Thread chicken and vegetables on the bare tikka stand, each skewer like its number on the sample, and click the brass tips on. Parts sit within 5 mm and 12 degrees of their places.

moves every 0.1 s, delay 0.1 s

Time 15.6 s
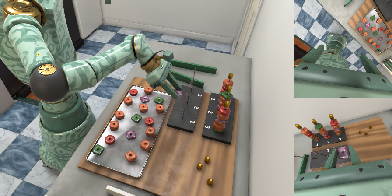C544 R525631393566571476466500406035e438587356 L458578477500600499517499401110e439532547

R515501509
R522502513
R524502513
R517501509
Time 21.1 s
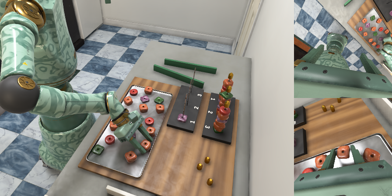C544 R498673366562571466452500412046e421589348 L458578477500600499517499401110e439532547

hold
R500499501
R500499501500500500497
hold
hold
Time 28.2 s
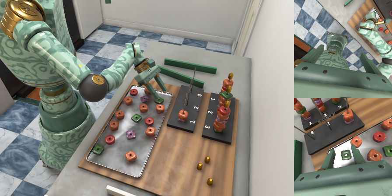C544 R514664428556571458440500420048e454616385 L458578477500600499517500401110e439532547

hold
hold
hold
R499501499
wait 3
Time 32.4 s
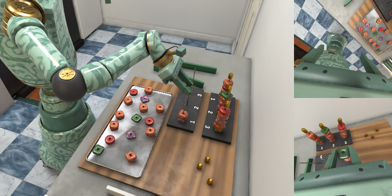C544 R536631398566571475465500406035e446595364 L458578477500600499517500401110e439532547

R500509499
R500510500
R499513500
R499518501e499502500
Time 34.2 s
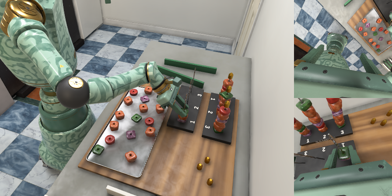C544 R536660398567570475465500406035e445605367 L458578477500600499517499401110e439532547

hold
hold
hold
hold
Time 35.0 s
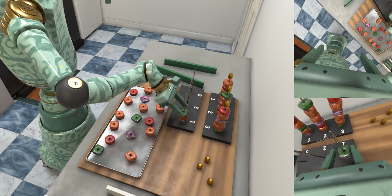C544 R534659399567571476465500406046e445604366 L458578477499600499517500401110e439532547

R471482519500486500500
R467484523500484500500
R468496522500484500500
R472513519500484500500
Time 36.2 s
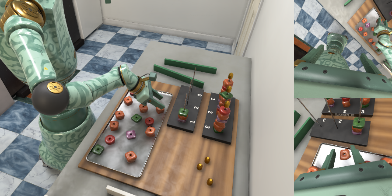C544 R514663414571570505507500400046e434601357 L458578477500600499517499401110e439532547

R501520501
R500523501500501501500
R500518501
R499509500
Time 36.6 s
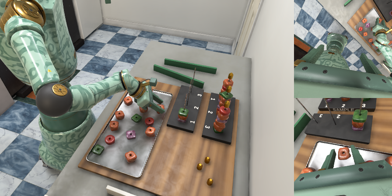C544 R514671414570571504506500400046e435604359 L458578477500600499517499401110e439532547

hold
hold
R500500500500500500486
hold
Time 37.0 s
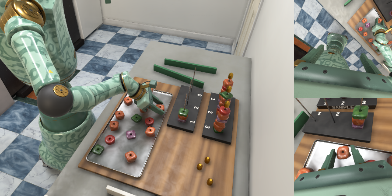C544 R514672414570571504506500400046e435605359 L458578477500600499517499401110e439532547

hold
hold
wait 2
R500487500500501500500
R501474499500502500500
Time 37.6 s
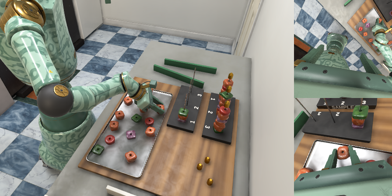C544 R514672414570571504506500400033e435605359 L458578477500600499517499401110e439532547

R504462497500505499500
R507457495500509500500
R512453492500512500500
R516453489500512500500
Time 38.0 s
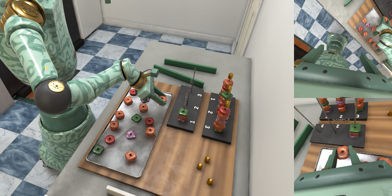C544 R516656412571571498496500400033e435600358 L458578477500600499517500401110e439532547

R520454486500512500500
R523457484500513500500
R527462482499513500500
R529469480499512500500e516491509
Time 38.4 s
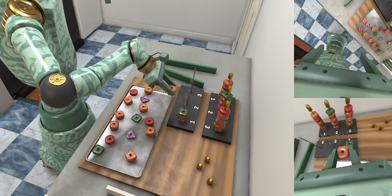C544 R525638406569571485479500402033e439596359 L458578477500600499517500401110e439532547

R528479481500510500500
R523488484500508500500
R514495490
hold
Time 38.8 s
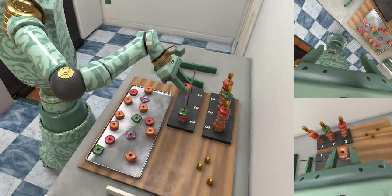C544 R536630399566571476466500406033e446594363 L458578477500600499517500401110e439532547

hold
hold
R499502500
R500505500
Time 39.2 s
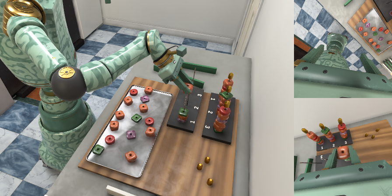C544 R536630398566571476466500406033e446594363 L458578477500600499517499401110e439532547

R500508500
R499510500
R499513500
R499517500
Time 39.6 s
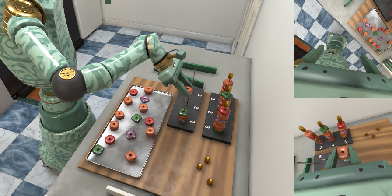C544 R536634398566571476466500406033e446595364 L458578477500600499517499401110e439532547

R499525500
R500532500
R500539500
R499540501
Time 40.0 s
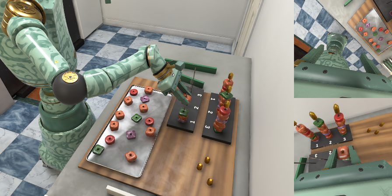C544 R536645398566571476466500406033e445598364 L458578477500600499517499401110e439532547

R499530501
R499517500
R499507500
hold
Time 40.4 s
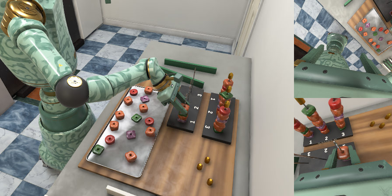C544 R536657398566571476466500406033e445603366 L458578477500600499517499401110e439532547

hold
R500499500500500500511
hold
hold
hold
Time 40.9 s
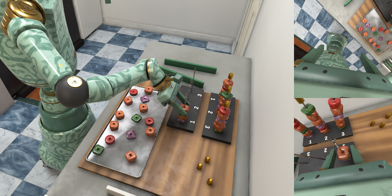C544 R536657398566571476466500406044e445604366 L458578477500600499517499401110e439532547

R497500501
R488500504500501500500
R477500506500504500500
R468500506500509500500
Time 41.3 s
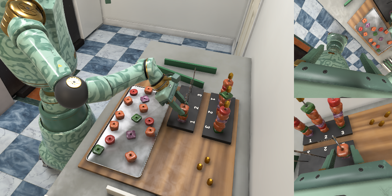C544 R533657399566571475465500406044e445604366 L458578477499600499517500401110e439532547

R464502504500515500506
R462505501500518500500
R463506497500518500500
R463508493500518501500
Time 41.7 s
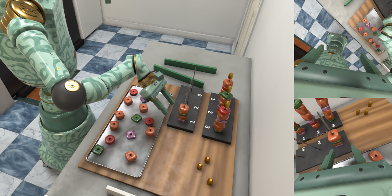C544 R518658401560571462447500416050e443606365 L458578477499600499517499401110e439532547

R464510489500519501500
R467512486500518501500
R472512486499516500500
R483508490499510500500
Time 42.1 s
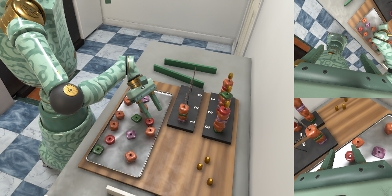C544 R504663396549571449427500431050e440609365 L458578477500600499517499401110e439532547

hold
hold
R500499500500501500500
hold
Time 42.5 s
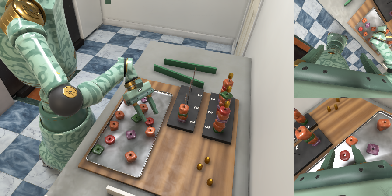C544 R502664395546570446423500436050e439610365 L458578477500600499517499401110e439532547

hold
R499510502e503501503
R499521503500500501500
R499523503
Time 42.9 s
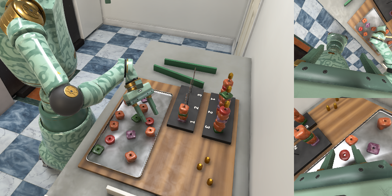C544 R502667395545570445423500436050e439611365 L458578477500600499517499401110e439532547

R499518501
R500509501
hold
R499500500
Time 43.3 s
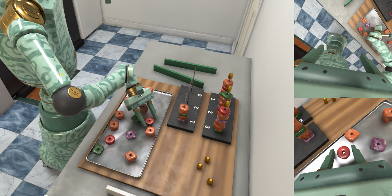C544 R502673395545571445423500436050e440613367 L458578477500600499517499401110e439532547

R499500499500500500484
hold
R500499500
hold
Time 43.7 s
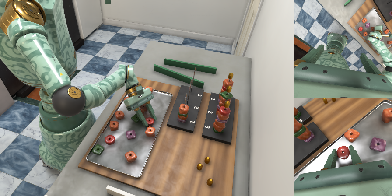C544 R502673395545571445423500436037e440613367 L458578477500600499517499401110e439532547

hold
hold
R501486500
R502471500
R507459501
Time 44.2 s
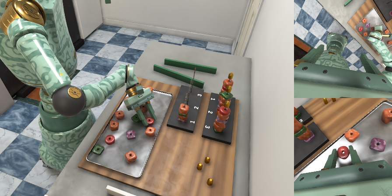C544 R502671395545571445423499436036e440613367 L458578477500600499517500401110e439532547

R513454501
R521451501
R526452502
R532454503
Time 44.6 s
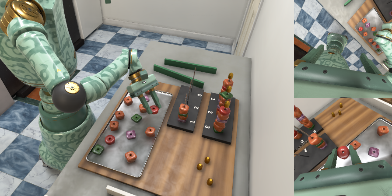C544 R507653396545571446423500436036e443607366 L458578477500600499517500401110e439532547

R537458503500500499500
R541465503
R542472503
R540482503
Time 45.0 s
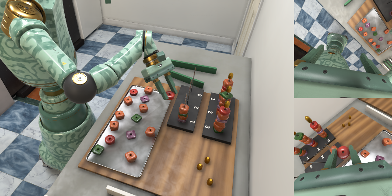C544 R522636397545571446423500436036e451603371 L458578477500600499517500401110e439532547

R533490504
R519496502
R507499501
R500500500
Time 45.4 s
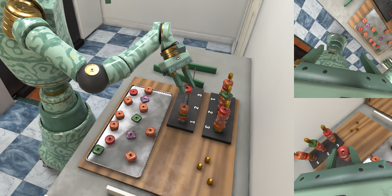C544 R535631398544571446423500437036e458601379 L458578477500600499517500401110e439532547

hold
hold
R499503500
R498505500
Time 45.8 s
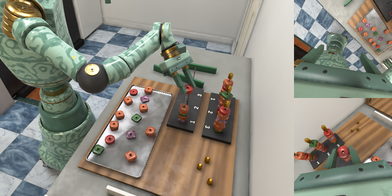C544 R535631398545571446423500436036e458602379 L458578477500600499517499401110e439532547

R498508500
R498510500
R499514500
R500517500
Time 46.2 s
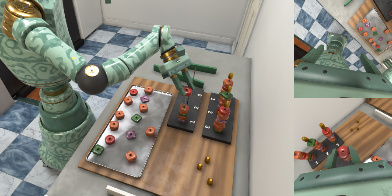C544 R535634398545571446423500436036e457603379 L458578477500600499517499401110e439532547

R499525501
R499530501
R499526500
R499518500
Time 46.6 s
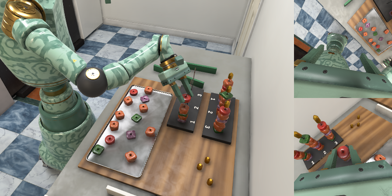C544 R535644398545571445423500436036e456606380 L458578477500600499517499401110e439532547

R499512500
R499510501
R499506500
hold
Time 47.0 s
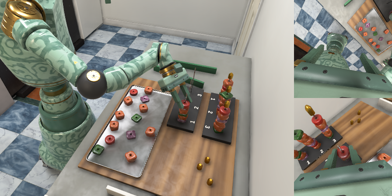C544 R535650398545571445423500436036e456609380 L458578477500600499517499401110e439532547

hold
hold
R499499500500500500512
hold
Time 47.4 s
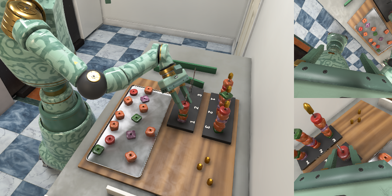C544 R535651398545571446423500436040e455609380 L458578477500600499517499401110e439532547

hold
hold
R495500505500499500500
R486500512500498500500
R476501514500494500500
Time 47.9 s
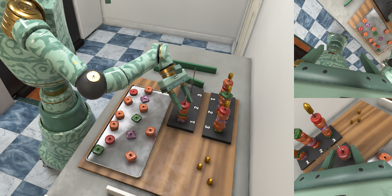C544 R534651398546571446423500436048e455609380 L458578477500600499517499401110e439532547

R469504510500488500500
R466508500500483500500
R466511489500481500500
R469512482500481500500
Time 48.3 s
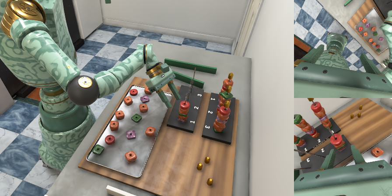C544 R523653402553570453434500425048e448609372 L458578477499600499517499401110e439532547

R471513477500481500500
R475513475500481500500
R477513473500481501500
R479512472500481500500
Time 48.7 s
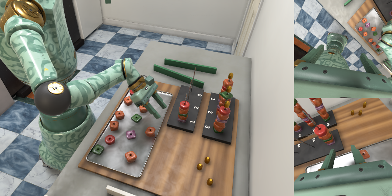C544 R511658394564570469457500410048e433600356 L458578477499600499517499401110e439532547

R480511473500482500500
R485508479500486500500
R493504490
hold
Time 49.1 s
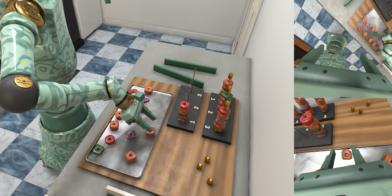C544 R503663383569570485480499402048e420588348 L458578477500600499517499401110e439532547

hold
hold
R500510500501502500500
R501520501501504500500
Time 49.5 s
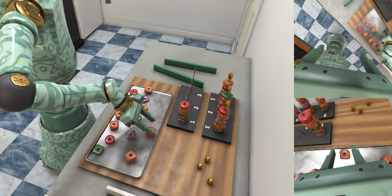C544 R503663382570571486481500402048e419588348 L458578477500600499517499401110e439532547

R501523501500504500500
R500518500
R500509500
R499503501
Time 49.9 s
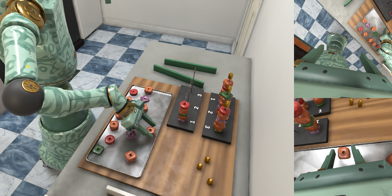C544 R503671382569571483477500403048e422593350 L458578477500600499517500401110e439532547

hold
R499500500500500500484
hold
R500499500
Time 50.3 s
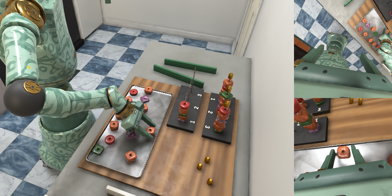C544 R503672382569571484477500403036e422594350 L458578477500600499517499401110e439532547

hold
hold
hold
R501488501
R503476502
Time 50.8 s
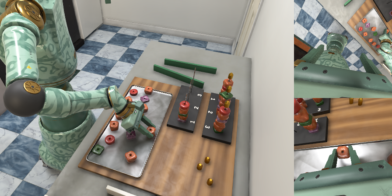C544 R503672382569571484477500403033e422594350 L458578477500600499517499401110e439532547

R507465503500501500500
R510460505500502500500
R514456507500503500500
R517455508500503500500
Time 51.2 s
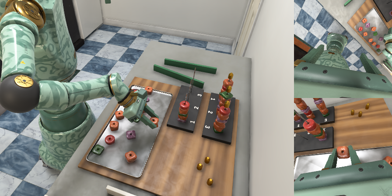C544 R506658384569571482475500403033e421589349 L458578477500600499517500401110e439532547

R521456510500503500500
R525459513500503500500
R529463515500503500500e525507512
R533468517500503500500e531507516
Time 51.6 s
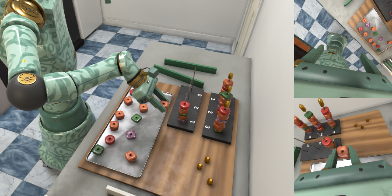C544 R516640388567571479471500404033e426589350 L458578477500600499517500401110e439532547

R535475518500503500500e534511521
R535483518
R531490516500502499500
R526494514499502499500
